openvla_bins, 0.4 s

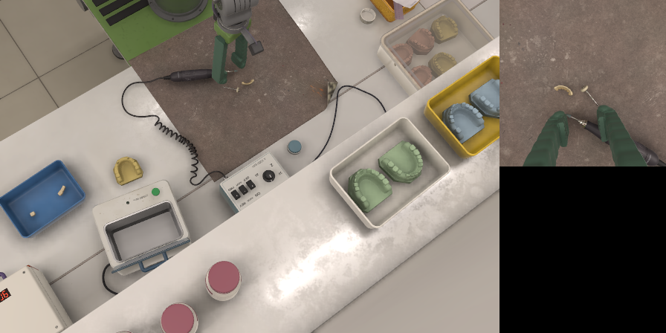R -52 -252 1445, -7 30 95, -71 65 -26, 44. Camera 1356, 6 -31 -95

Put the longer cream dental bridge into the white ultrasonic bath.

157 128 132 122 150 193 79
